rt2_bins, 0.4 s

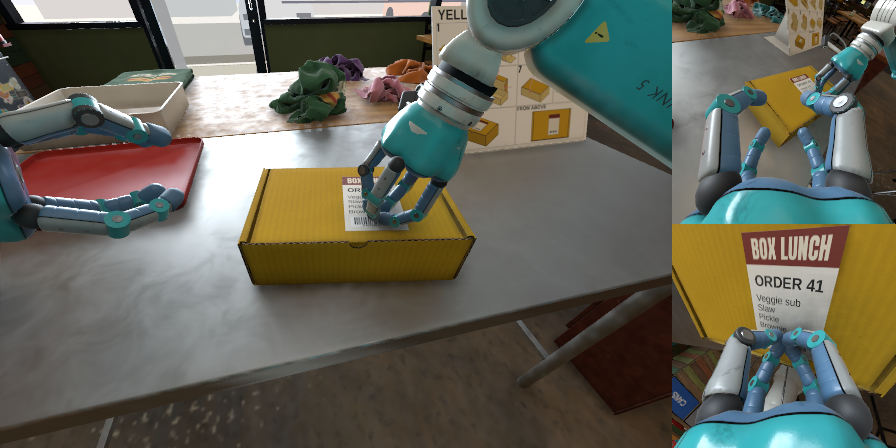R 406 -51 88, -1 38 -92, -68 -68 -28, 7, tips 0 -11 121, 6 0 120, 0 9 119, -5 0 121. L 360 161 176, 67 -67 -31, -11 -51 85, 52, tips 0 33 123, 33 0 123, 0 -33 124, -33 0 124. Base. Head 0 42. Camera 160 0 290, 74 0 -67, 0 -100 0

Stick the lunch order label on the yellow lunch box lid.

0 128 128 125 128 128 128 232 128 124 130 133 128 131 128 133 131 122 128 131 128 128 128 128 128 128 150 128 128 128 128 128 128 128 128 128 128 128 128 128 128 128 128 128
